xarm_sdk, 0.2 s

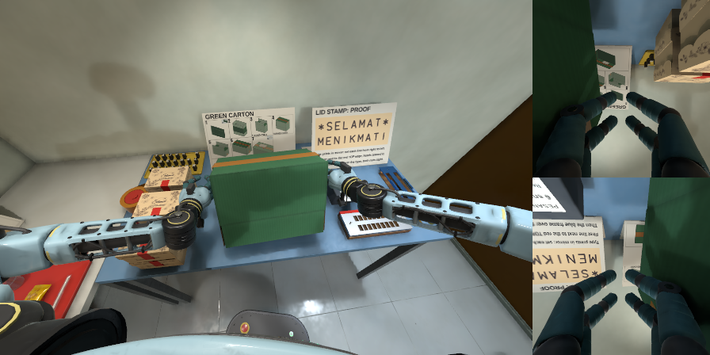R 602 -164 206, 87 32 -37, -34 94 3, 11, tips 18 -14 131, 19 13 131, -19 13 131, -19 -13 131. L 488 255 206, 91 17 -38, -19 98 -2, 11, tips 19 14 131, 19 -14 131, -19 -13 131, -19 14 131. Base. Head 6 49. Camera 131 8 669, 65 6 -75, 10 -100 0
right.set_servo_cartesian([602.3, -163.6, 205.7, 175.6, 68.0, -164.3])
right.set_gripper_position(80)
right.move_thumb(18.5, -13.9, 130.8)
right.move_index(18.6, 12.9, 131.2)
right.move_middle(-18.6, 13.0, 131.2)
right.move_ring(-18.6, -13.3, 131.0)
left.set_servo_cartesian([487.9, 255.3, 205.7, -176.4, 67.5, -165.8])
left.set_gripper_position(87)
left.move_thumb(19.0, 14.0, 131.1)
left.move_index(18.6, -13.7, 131.2)
left.move_middle(-18.6, -12.7, 130.9)
left.move_ring(-18.6, 13.9, 130.9)
base.move(0.0, 0.0, 0.0)
head.move(5.6, 48.7)

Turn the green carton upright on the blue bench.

right.set_servo_cartesian([604.1, -158.3, 191.1, 175.0, 51.2, -165.3])
right.set_gripper_position(114)
right.move_thumb(18.5, -14.0, 130.8)
right.move_index(18.6, 17.4, 131.5)
right.move_middle(-18.6, 17.1, 131.9)
right.move_ring(-18.6, -13.6, 131.1)
left.set_servo_cartesian([495.0, 254.0, 191.9, -175.4, 51.0, -165.5])
left.set_gripper_position(111)
left.move_thumb(19.0, 14.2, 131.2)
left.move_index(18.6, -16.8, 131.8)
left.move_middle(-18.6, -18.2, 131.8)
left.move_ring(-18.6, 13.7, 130.8)
base.move(-0.1, -0.1, 0.0)
head.move(5.8, 48.8)
